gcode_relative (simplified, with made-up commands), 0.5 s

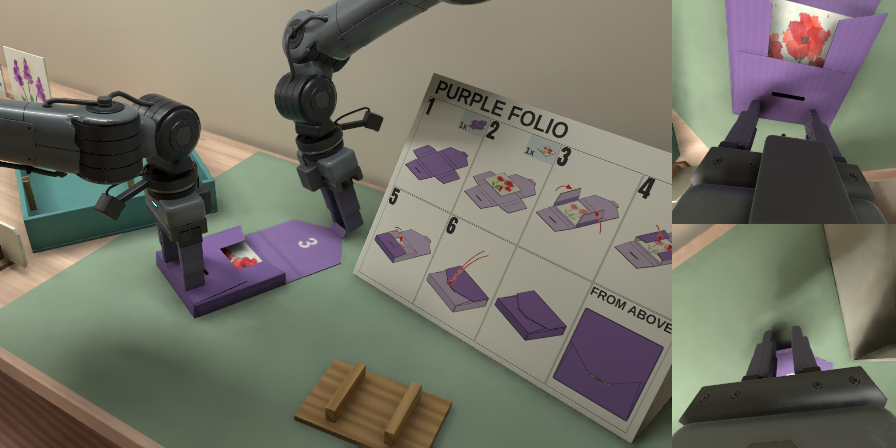R 384 -178 801, 7 -28 -96, -61 -77 19, 24. L 175 -5 816, 0 0 -100, -64 -77 0, 64. Base. Camera -506 -443 1393, 80 25 -54, 31 -95 0

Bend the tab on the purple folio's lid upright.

T1 G91 G1 X-8.8 Y3.4 Z4.9 A7.8 B-7.2 C-2.8 S24.2
T2 G91 G1 X0.0 Y0.0 Z0.0 A0.0 B0.0 C0.0 S64.0
